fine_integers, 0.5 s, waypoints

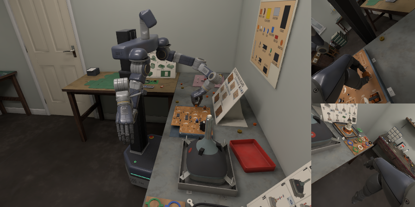R 201 -602 918, 0 0 -100, 50 -86 0, 96, tips 15 -12 123, 21 106 124, 4 106 125, -13 107 122, -28 104 102. L 401 -11 805, 0 0 -100, 98 21 0, 4, tips 17 -32 124, 17 -58 126, 6 -45 63, -10 -43 56, -22 -42 51. Base. Camera 607 -1210 1443, -36 81 -46, 93 37 -6
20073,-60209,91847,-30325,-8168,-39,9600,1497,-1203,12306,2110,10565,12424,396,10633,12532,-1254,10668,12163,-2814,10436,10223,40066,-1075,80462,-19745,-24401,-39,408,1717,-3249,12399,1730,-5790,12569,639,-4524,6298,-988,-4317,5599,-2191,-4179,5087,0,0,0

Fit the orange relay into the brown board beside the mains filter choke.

20084,-60229,91819,-30308,-8175,-55,9600,1492,-1200,12307,2113,10562,12425,393,10631,12533,-1256,10666,12164,-2816,10434,10224,40064,-1221,79753,-19773,-24404,-27,0,1818,-4949,11800,1899,-4076,11872,638,-4534,6304,-1010,-4260,5582,-2119,-4083,5159,-6,-15,-1
